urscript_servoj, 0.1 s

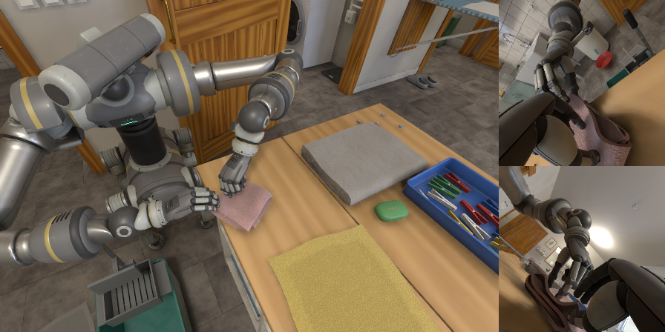R joints 111 35 -84 116 -131 -1 -159, 625 132 39, 14 82 -56, 10 55 83, 16, tips 13 25 104, 18 54 105, 4 54 105, -11 54 102, -24 56 92. L joints -24 104 74 130 99 -55 -23, 611 206 31, 18 11 -98, -31 95 5, 19, tips 12 -17 105, 13 -62 106, 5 -36 62, -8 -34 55, -18 -33 50. Torso joints 64. Camera 982 64 563, -60 30 -74, 44 90 0
servoj([1.9347, 0.6191, -1.4600, 2.0317, -2.2809, -0.0214, -2.7803]) # right
rq_move(205) # right
set_thumb([0.013, 0.025, 0.104]) # right
set_index([0.018, 0.054, 0.105]) # right
set_middle([0.004, 0.054, 0.105]) # right
set_ring([-0.011, 0.054, 0.102]) # right
set_little([-0.024, 0.056, 0.092]) # right
servoj([-0.4121, 1.8117, 1.2896, 2.2763, 1.7319, -0.9640, -0.4045]) # left
rq_move(194) # left
set_thumb([0.012, -0.017, 0.105]) # left
set_index([0.013, -0.062, 0.106]) # left
set_middle([0.005, -0.036, 0.062]) # left
set_ring([-0.008, -0.034, 0.055]) # left
set_little([-0.018, -0.033, 0.050]) # left
set_torso([0.064])

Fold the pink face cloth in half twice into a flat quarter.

servoj([1.9527, 0.6449, -1.4740, 2.0457, -2.2760, -0.0362, -2.7721]) # right
rq_move(193) # right
set_thumb([0.013, 0.022, 0.104]) # right
set_index([0.018, 0.056, 0.105]) # right
set_middle([0.004, 0.056, 0.105]) # right
set_ring([-0.011, 0.057, 0.102]) # right
set_little([-0.024, 0.057, 0.092]) # right
servoj([-0.4138, 1.8092, 1.2881, 2.2772, 1.7314, -0.9613, -0.4061]) # left
rq_move(186) # left
set_thumb([0.015, -0.015, 0.105]) # left
